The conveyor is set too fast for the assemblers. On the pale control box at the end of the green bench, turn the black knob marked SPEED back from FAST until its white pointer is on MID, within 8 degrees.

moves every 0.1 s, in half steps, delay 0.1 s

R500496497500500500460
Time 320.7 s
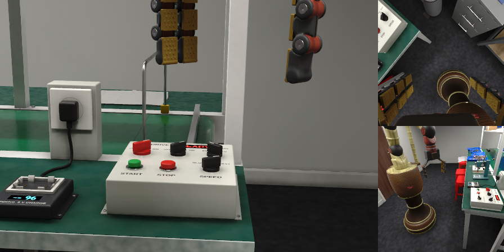C514 R508516360500600499567500426132e471379288

R500498511500502500460
R501502538500504500460
R502508571500506500500
R501512596500506500500
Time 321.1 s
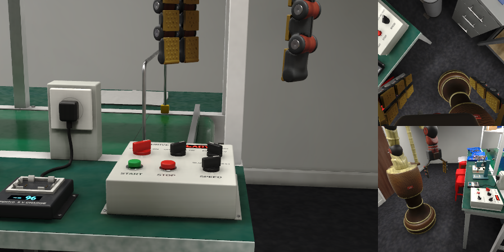C514 R508516365500600499565499424129e471381291

R501516610503508500460
R504514613503510500460
R504516610503510500460
R504516610503508500460
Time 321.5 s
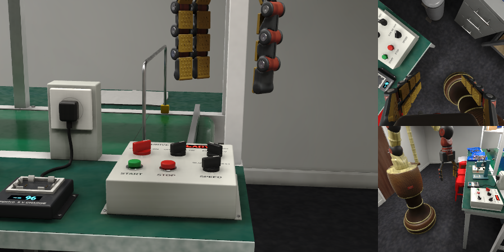C514 R509520387499600498561499421097e474391306

R501520610504508499460
R503522612504510499460
R503524612504510499460
R503528612503510500463
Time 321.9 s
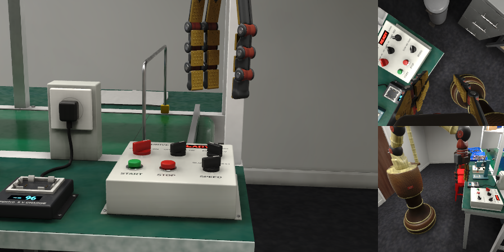C514 R510525411500600499555499417060e477405321

R503532606503508500500
R504538602504508499500
R502544591504508499500
R502550576504508499500
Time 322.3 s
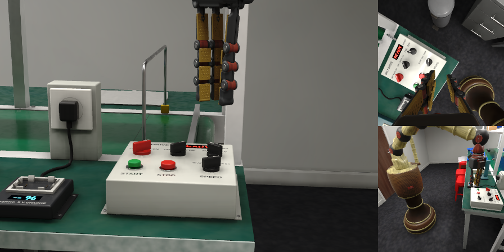C514 R510533433500600499550499414027e478427336

R501550552503506500500
R501544527
R501528507
R501508499
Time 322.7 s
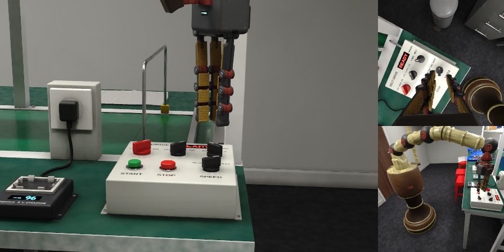C514 R510544443500600499547499412027e479450345

hold
hold
R497498494
R496516496
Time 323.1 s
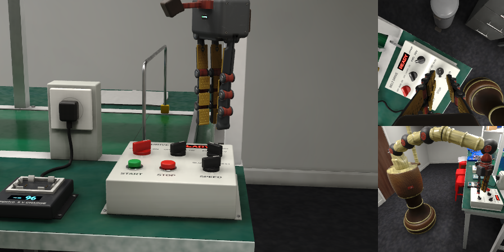C514 R510544444500600500547500412027e479451345

R492548500501502499500
R490568498
R493562498
R499542496
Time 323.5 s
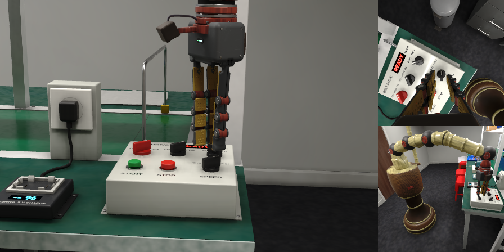C514 R509555444500600500547500411027e479457346

R500524494
R499512493
hold
hold
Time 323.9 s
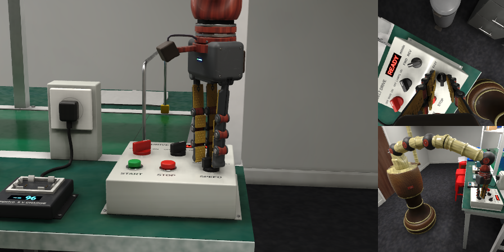C514 R509560445500600500547500411027e479461347

R499496493500500500479
hold
hold
hold
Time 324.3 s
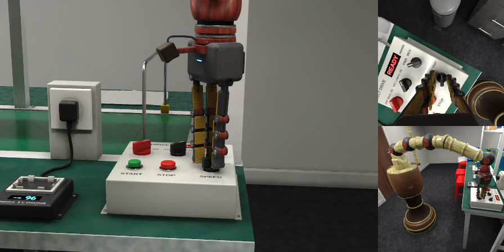C514 R509561445500600500547500412026e479462347

hold
hold
hold
hold
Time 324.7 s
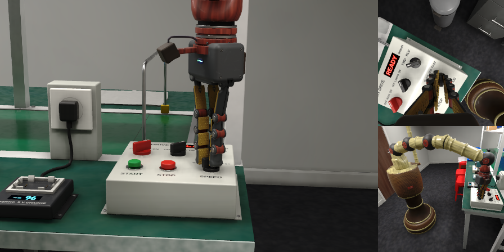C514 R509561444500600500546499411009e479462347

R496494496503496500497
R496494496503482500497
R496494496501466499500
R496494496500448500497
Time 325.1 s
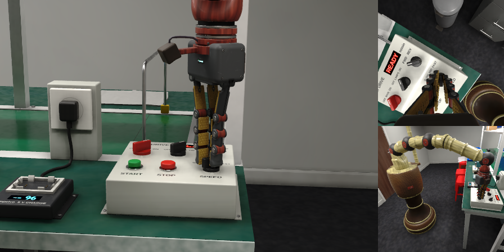C514 R509561444500600500553500415009e479460347

R496494496500436500497
R497494494500428500500
R497494494500428500497
R497494494500428500497
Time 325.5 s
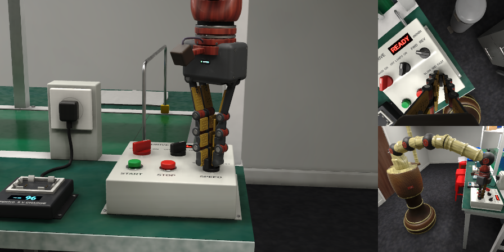C514 R509561444500600500585500447009e479461347

R497494494500430500497
R497494494500442500497
R499494496500458500497
R500494494501478499497
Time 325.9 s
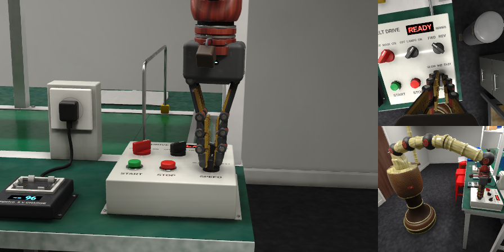C514 R509561444500600500599500488009e479461347

R500494494501492499500
hold
hold
R500494494500500500513
hold
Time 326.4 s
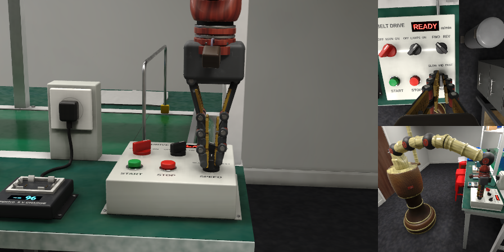C514 R509561444500600500600500495009e479461347

hold
hold
hold
hold
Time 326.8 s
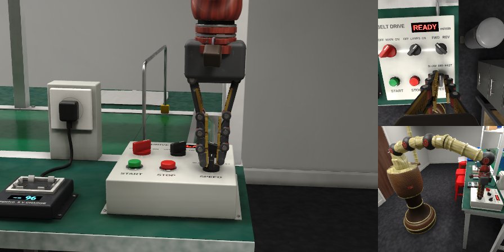C514 R509560445500600500600500495017e479461347

hold
hold
R496484493500500500528
R497464491
R499434493
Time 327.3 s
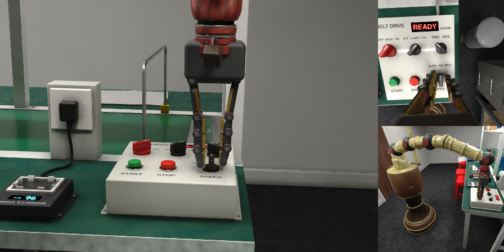C514 R509560444500600500600500495022e479461347

R499408493
R497392494
R497392494
R499410493
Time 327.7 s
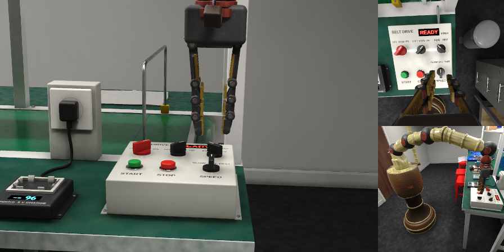C514 R509544444500600500600500495033e478450345

R499434493
R499460493
hold
R499494493
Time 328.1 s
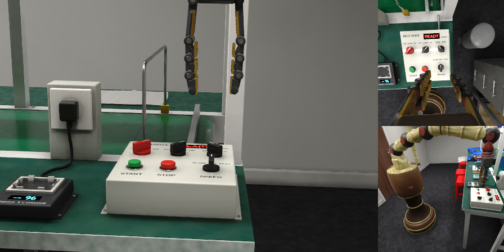C514 R509530444500600500600500495050e478444344

hold
hold
hold
hold
R499494490
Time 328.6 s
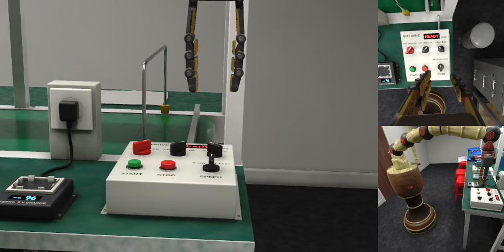C514 R509530444500600500600500495050e478444344

R497492489
R497492489
hold
hold
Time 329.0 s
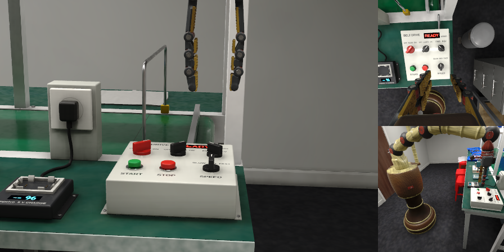C514 R509529443500600500600500495050e478442343

hold
hold
hold
hold
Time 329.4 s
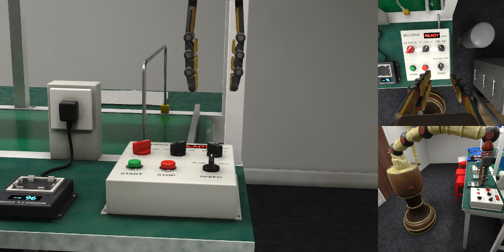C514 R509530443500600500600500495050e478442343

hold
hold
hold
hold
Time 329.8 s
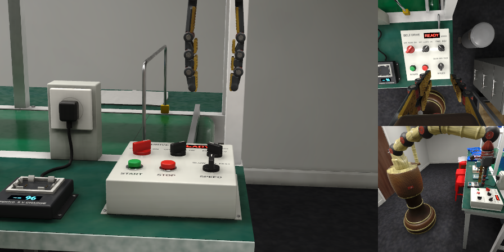C514 R509529443500600500600500495050e478442343

done
